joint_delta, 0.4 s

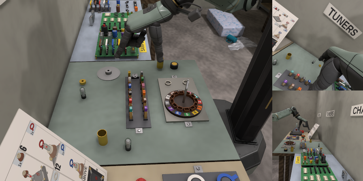R joints -52 15 99 -30 -83 41, 514 404 215, 11 1 -99, 99 10 11, 81, tips 20 -13 147, 20 121 150, 8 52 90, -13 48 80. Torso joints 769. Camera 454 967 572, 9 -74 -66, -99 -12 1

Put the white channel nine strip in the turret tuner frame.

R567404474510677488501t500500500i500504498m500500500r500500500
